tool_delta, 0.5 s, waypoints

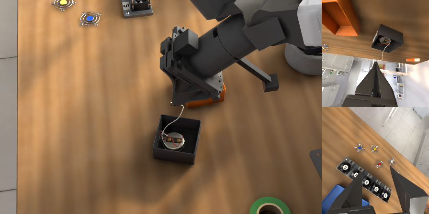R -102 623 912, -62 75 -23, -73 -44 53, 75. L 15 653 509, -69 72 3, -3 1 -100, 2. Camera 752, -2 80 60, 100 2 0

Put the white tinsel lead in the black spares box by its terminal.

R500500500 L522501500506495507498
